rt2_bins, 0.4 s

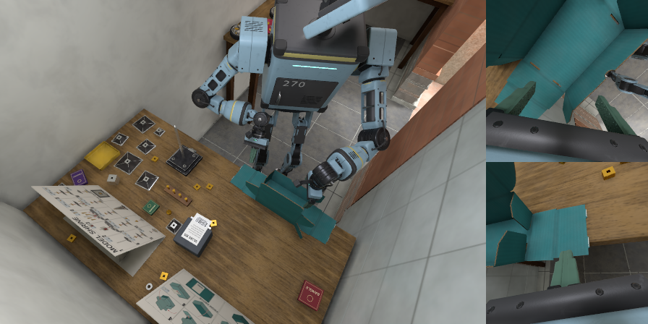R 309 -201 49, 68 -14 -72, -36 -92 -15, 0. L 499 40 108, -3 -6 -100, -100 6 2, 104. Base. Camera 945 -275 1116, -50 2 -86, -5 100 6

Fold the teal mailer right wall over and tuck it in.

0 117 127 127 123 114 133 254 117 130 107 135 137 39 13 128 128 128
